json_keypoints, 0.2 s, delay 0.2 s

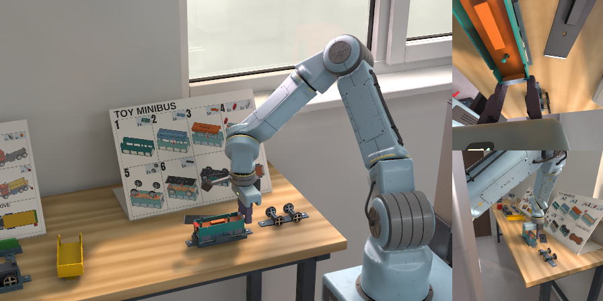R 255 -410 55, 0 0 -100, -1 -100 0, 35. Camera 876 1131 1016, -32 -85 -43, -94 35 0
{"arm": {"points": [254.8, -410.6, 174.5, 255.0, -382.8, 54.6, 254.6, -437.6, 54.4]}}

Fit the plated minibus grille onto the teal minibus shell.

{"arm": {"points": [254.7, -410.4, 172.2, 254.9, -377.5, 52.3, 254.3, -442.5, 52.1]}}
